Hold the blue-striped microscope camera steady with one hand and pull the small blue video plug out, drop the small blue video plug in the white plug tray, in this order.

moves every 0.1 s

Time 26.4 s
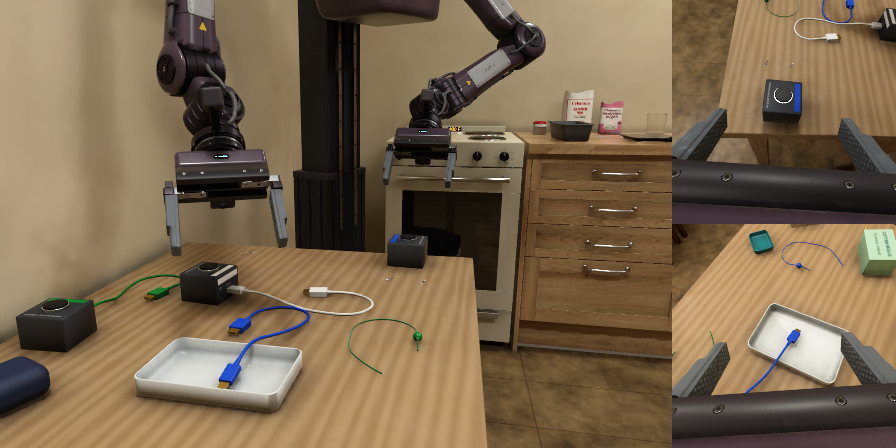C514 R470544397521566428404499472110e451422458 L539544506478565427404499528110e616474597

done
